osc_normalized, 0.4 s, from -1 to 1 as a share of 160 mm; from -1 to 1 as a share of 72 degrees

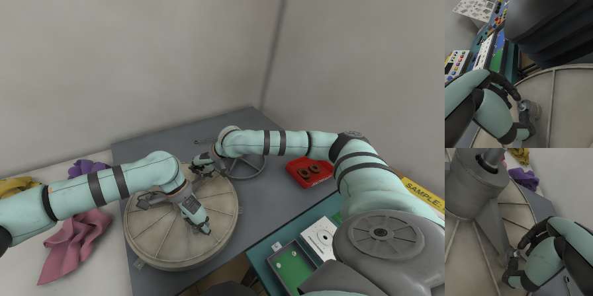R 477 -191 68, 0 0 -100, 72 70 0, 11, tips 15 23 91, 15 56 91, 6 37 62. L 317 -102 68, -1 0 -100, 87 49 -1, 10, tips 14 -23 90, 16 -56 92, 6 -36 60. Base. Head -30 38. Camera 116 -45 561, 62 -39 -68, -49 -87 4

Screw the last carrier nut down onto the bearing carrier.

[0.000, 0.000, 0.000, 0.000, 0.000, 0.000, 0.73, 0.000, 0.000, 0.000, 0.000, 0.000, 0.000, 0.000, 0.000, 0.000, 0.005, 0.007, 0.000, 0.005, 0.000, 0.396, 0.74, 0.000, 0.000, 0.000, -0.006, -0.003, -0.001, 0.000, 0.000, 0.000, 0.000, 0.000, 0.000, 0.000, 0.000]
